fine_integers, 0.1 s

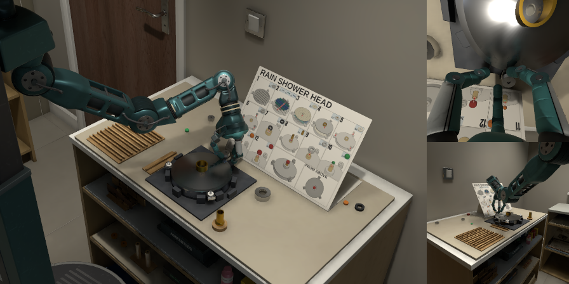R 476 -377 72, 0 0 -100, 50 86 0, 34, tips 0 -25 153, 23 13 153, -21 12 152. Base. Camera -701 -1067 1171, 67 43 -61, 56 -83 3
47597,-37710,7166,-8175,-30323,6,3383,0,-2489,15259,2322,1341,15273,-2073,1197,15238,0,0,0

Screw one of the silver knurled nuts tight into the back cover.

48234,-37160,7153,-8188,-30345,7,3274,0,-2482,15262,2022,1141,15273,-2163,1233,15266,1,0,1
